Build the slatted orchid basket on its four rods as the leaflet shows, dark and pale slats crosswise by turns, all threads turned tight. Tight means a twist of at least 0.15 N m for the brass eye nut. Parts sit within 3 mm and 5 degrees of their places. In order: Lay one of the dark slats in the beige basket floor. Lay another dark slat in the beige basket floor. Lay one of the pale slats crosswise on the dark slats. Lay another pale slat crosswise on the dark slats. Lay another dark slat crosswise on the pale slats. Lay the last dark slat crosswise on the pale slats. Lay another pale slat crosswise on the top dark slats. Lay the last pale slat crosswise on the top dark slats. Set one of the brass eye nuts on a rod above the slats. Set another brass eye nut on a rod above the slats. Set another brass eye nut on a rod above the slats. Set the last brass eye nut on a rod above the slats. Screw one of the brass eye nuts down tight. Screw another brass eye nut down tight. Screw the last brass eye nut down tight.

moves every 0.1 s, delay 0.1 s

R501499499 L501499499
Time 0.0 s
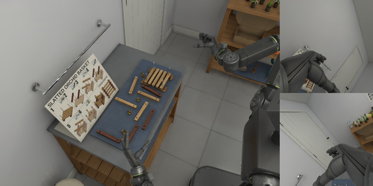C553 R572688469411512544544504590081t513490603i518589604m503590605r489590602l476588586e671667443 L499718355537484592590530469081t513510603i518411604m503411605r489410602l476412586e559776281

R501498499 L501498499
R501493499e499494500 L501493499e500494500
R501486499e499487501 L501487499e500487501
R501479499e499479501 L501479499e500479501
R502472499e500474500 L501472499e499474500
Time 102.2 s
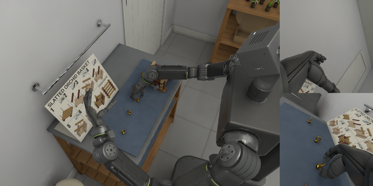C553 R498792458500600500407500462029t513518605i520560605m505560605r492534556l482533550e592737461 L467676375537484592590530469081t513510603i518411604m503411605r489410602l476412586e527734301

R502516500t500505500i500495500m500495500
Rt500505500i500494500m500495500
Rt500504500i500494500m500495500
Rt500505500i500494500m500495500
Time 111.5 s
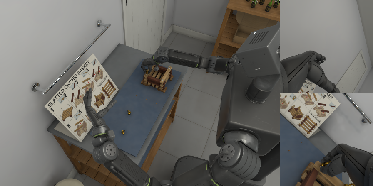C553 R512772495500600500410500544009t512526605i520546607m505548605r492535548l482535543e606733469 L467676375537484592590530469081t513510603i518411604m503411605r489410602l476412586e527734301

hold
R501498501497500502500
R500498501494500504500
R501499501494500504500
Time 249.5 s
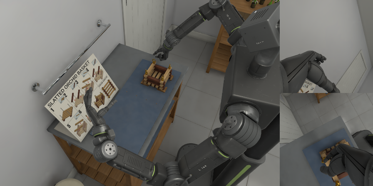C553 R527762520419555519557582502005t513526605i513552605m505536562r492534555l482532550e605672517 L467676376537484592590530469081t513510603i518411604m503411605r489410602l476412586e535729319

R494499478 L495500478 B500482500
R494499478 L494499478 B500483500
R494500478e484496496 L494500478 B500483500
R494499478 L494499478 B500483500
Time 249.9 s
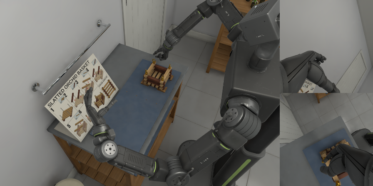C553 R527762521419555519556583502005t513526605i513552605m505536562r492534555l482532550e604672524 L467676377537484592590530469081t513510603i518411604m503411605r489410602l476412586e537728324

R495499479 L495499479 B500483500
R495499480 L495499480 B500484500
R495500481 L496499481 B500484500
R495500481 L495500481 B500485500
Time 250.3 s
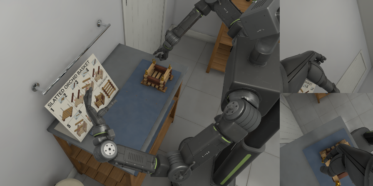C553 R527762520419555519556583502005t513526605i513552605m505536562r492534555l482532550e601671531 L467676376537484592590530469081t513510603i518411604m503411605r489410602l476412586e538725330

R495500481 L496499481 B500485500
R496499482 L496499482 B500486500
R496499483 L496499483 B500487500
R496499484 L496499484 B500488500
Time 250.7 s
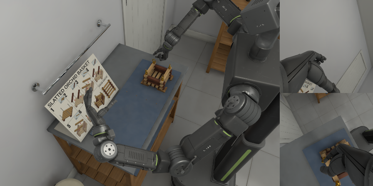C553 R527762520419555518556582502005t513526605i513552605m505536562r492534555l482532550e599671534 L467676376537484592590530469081t513510603i518411604m503411605r489410602l476412586e539723333

R496499485 L496500485 B500488500
R497499486 L497499486 B500489500
R497499488 L498499488 B500490500
R498499489 L498499489 B500491500
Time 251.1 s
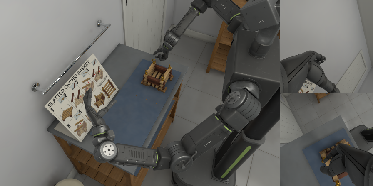C553 R527762520419555519556583502005t513526605i513552605m505536562r492534555l482532550e597671538 L467676376537484592590530469081t513510603i518411604m503411605r489410602l476412586e539721336

R498499490 L499499490 B500492500
R498499491 L499499491 B500493500
R498500492 L499500492 B500494500
R499500493 L499500493 B500495500
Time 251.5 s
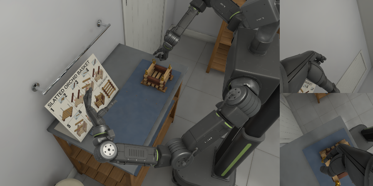C553 R527762520419555518556583502005t513526605i513552605m505536562r492534555l482532550e596672540 L467676376537484592590530469081t513510603i518411604m503411605r489410602l476412586e540720339

R500500495 L500500495 B500497500
R500499496 L500499496 B500498500
hold
R501499498
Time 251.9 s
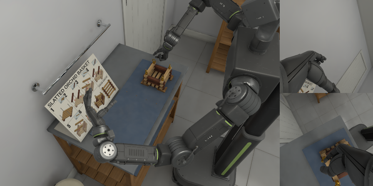C553 R527762520419555518556583502005t513526605i513552605m505536562r492534555l482532550e595672541 L467676376537484592590530469081t513510603i518411604m503411605r489410602l476412586e540719340

hold
hold
hold
R503501502500491504500e513509506
R504503504500480507500e529517513
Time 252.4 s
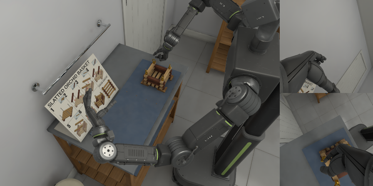C553 R526762519419555518556583502005t513526605i513552605m505536562r492534555l482532550e595672541 L467676375537484592590530469081t513510603i518411604m503411605r489410602l476412586e540719340

R504505506502464508500e541524516 Le499499501
R503507509505453506500e539521513
R502510509507453503500
R500512508508460501500
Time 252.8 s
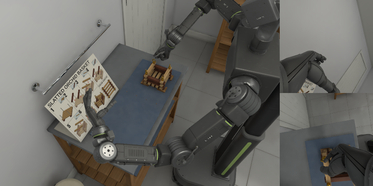C553 R527764520414550485545586525005t513526605i513552605m505536562r492534555l482532550e606678545 L467676375537484592590530469081t513510603i518411604m503411605r489410602l476412586e540719340

R499512504506472500500
R499509502504482499500
R500505501
R501502501
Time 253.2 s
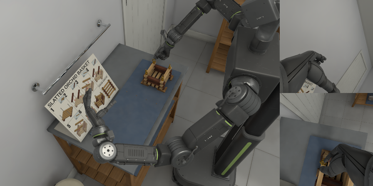C553 R527768521423551462534583543005t513526605i513552605m505536562r492534555l482532550e607678545 L466676375537484592590530469081t513510603i518411604m503411605r489410602l476412586e540719340

hold
hold
hold
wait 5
R499501498500501501500
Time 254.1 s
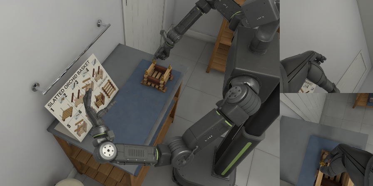C553 R527768521424552461534583544005t513526605i513552605m505536562r492534555l482532550e606678545 L467676375537484592590530469081t513510603i518411604m503411605r489410602l476412586e540719340

R497502496500502501500
R494503494
R493503493500502500500
R491503492
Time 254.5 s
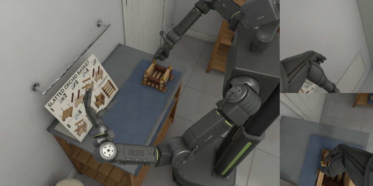C553 R525769520423551462534583544005t513526605i513552605m505536562r492534555l482532550e605679545 L467676375537484592590530469081t513510603i518411604m503411605r489410602l476412586e540719340

R491502492499502500500
R492501494497511501500
R495500497495522502500
R498500500492536503500
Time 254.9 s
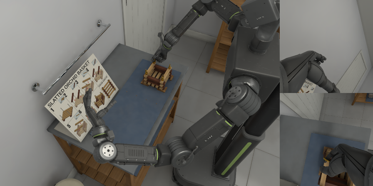C553 R522770518419550470538585538005t513526605i513551605m505536562r492534555l482532550e602681543 L467676375537484592590530469081t513510603i518411604m503411605r489410602l476412586e540719340

R499499502490545502500
R500499502488551502500i499502501
R500499503488553502500i499503501
R500500502488553502500e485513492
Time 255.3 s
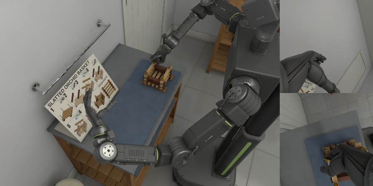C553 R521769520412547511548588503005t513526605i513551605m505536562r492534555l482532550e601687542 L467676375537484592590530469081t513510603i518411604m503411605r489410602l476412586e540719340

R500500502489553501500
R500500502489554501500i499503500
R501500502490554500500
R501500502491554500500
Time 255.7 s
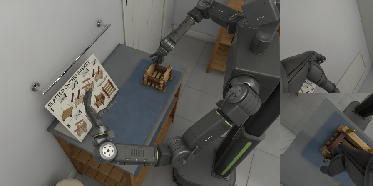C553 R521769522428550549539587469005t513526605i513551605m505536562r492534555l482532550e596690540 L467676375537484592590530469081t513510603i518411604m503411605r489410602l476412586e540719340

R502500501491554500500
R502500501492554500500e478508485
R502500501493555501500i499504501
R502501500493555501500e474496484
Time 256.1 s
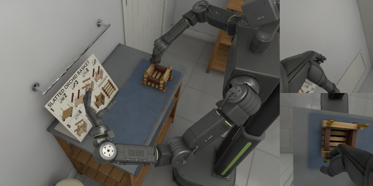C553 R523770524475557578507582443005t513526604i513552605m505536562r492534555l482532550e588694535 L467676375537484592590530469081t513510603i518411604m503411605r489410602l476412586e540719340

R503500500494554502500e474489485
R502500500495554503500e476485486
R502500500495554503500e477485486
R502500499495555503500i499505501
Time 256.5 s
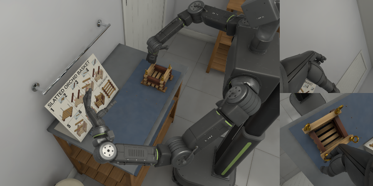C553 R525770523517561577474578443005t513526604i513551605m505536562r492534555l482532550e582691531 L467676375537484592590530469081t513510603i518411604m503411605r489410602l476412586e540719340

R502499499495555503500e486494490
R502500499495555503500e492495493
R502500499495555503500i499506500
R501500499495555503500
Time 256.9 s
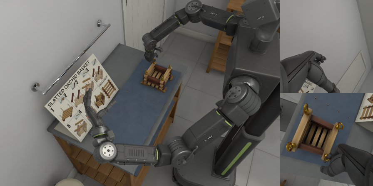C553 R528770522560567545440574470005t513526604i513551605m505536562r492534555l482532550e577688528 L467676375537484592590530469081t513510603i518411604m503411605r489410602l476412586e540719340

R501500499494554503500
R500500499495549503500
R500500499496542502500e506503504
R500500500497528501500
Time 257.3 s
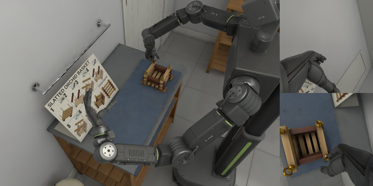C553 R528770520571570508430572500005t513526604i513552605m505536562r492534555l482532550e579689529 L467676375537484592590530469081t513510603i518411604m503411605r489410602l476412586e540719340

R500500500498513501500i499506501
R499500501500492499500
R499500502502473496500e485495488
R498500502503456490500e473493477
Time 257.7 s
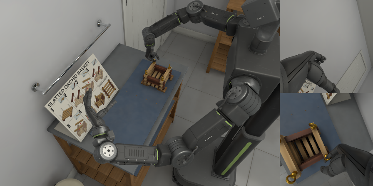C553 R528770520572569500431572506005t513526604i513552605m505536562r492534555l482532550e580690530 L467676375537484592590530469081t513510603i518411604m503411605r489410602l476412586e540719340

R497499501504445485500e466492469
R496499501505445482500
R497499500505451484500
R498499500504466489500
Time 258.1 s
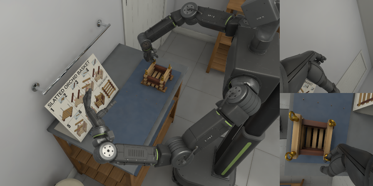C553 R527770521569557544450582474006t513526604i513552605m505536562r492534555l482532550e571687522 L466676375537484592590530469081t513510603i518411604m503411605r489410602l476412586e540719340

R500499501502481494500
R501500501501491497500i499505501
hold
Ri499504501
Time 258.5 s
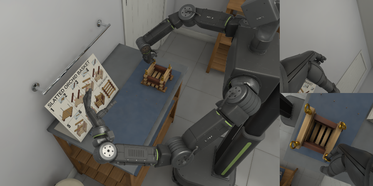C553 R526769522561550561463587466006t513526604i513554605m505536562r492534555l482532550e568687518 L467676375537484592590530469081t513510603i518411604m503411605r489410602l476412586e540719340

Ri499503501
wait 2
R501499501
R500499500i500502500
R499499499
R498499497
R496498494i500501500
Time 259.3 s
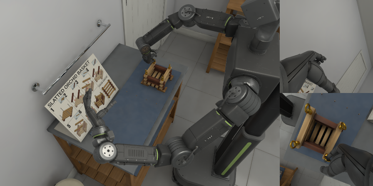C553 R526769522561550561464587466006t513526604i513554606m505536562r492534555l482532550e568687517 L467676375537484592590530469081t513510603i518411604m503411605r489410602l476412586e540719340

R495497492
R493497490i499500500
R493497491i500499500
R495497493
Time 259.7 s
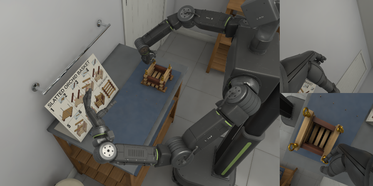C553 R524769519561550561464587466007t513526604i513554606m505536562r492534555l482532550e566688515 L467676375537484592590530469081t513510603i518411604m503411605r489410602l476412586e540719340

R498498496i500498500
hold
hold
hold
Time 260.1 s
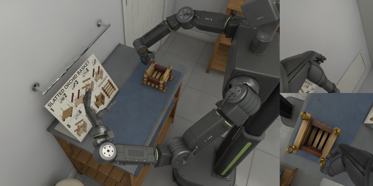C553 R522768517561550562464587466006t513526604i513552606m505536562r492534555l482532550e565688514 L467676375537484592590530469081t513510603i518411604m503411605r489410602l476412586e540719340

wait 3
R502500501
hold
hold
R502499501
hold
hold
R502496500e497495497
R501493500e496490496
R501485500e498484499
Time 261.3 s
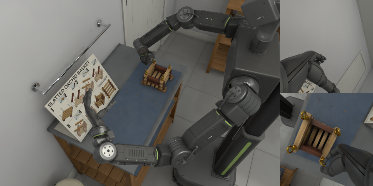C553 R522768518561550562464587466005t513526604i513552606m505536562r492534555l482532550e565686514 L467676375537484592590530469081t513510603i518411604m503411605r489410602l476412586e540719340

R500479498499502501500e500483502
R496478490494507507500e502482507
R491482482490512513500e507486512
R488489474486517518500e510491515
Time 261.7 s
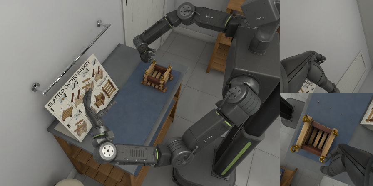C553 R522762517561552559461585465005t513526604i513552606m505536562r492534555l482532550e565682515 L466676375537484592590530469081t513510603i518411604m503411605r489410602l476412586e540719340

R486494470485519521500
R485496469485520523500
R485498469486520524500
R486498469488520524500
